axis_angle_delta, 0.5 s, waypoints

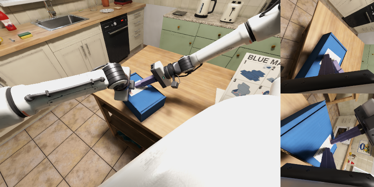R 495 -272 944, 53 63 -57, 36 43 82, 0. L 493 -215 946, 44 -37 -82, 63 -53 58, 0. Base. Head -34 49. Camera 133 -43 1362, 55 -37 -75, -56 -83 0

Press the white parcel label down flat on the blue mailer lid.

right position: -4.4 -5.5 5.8; rotation: -0.82 0.57 0.00 0.5; gripper: 3.0
left position: 3.6 4.0 6.6; rotation: -0.02 0.00 -1.00 0.5; gripper: 3.0
base: 0.0 0.0 0.0
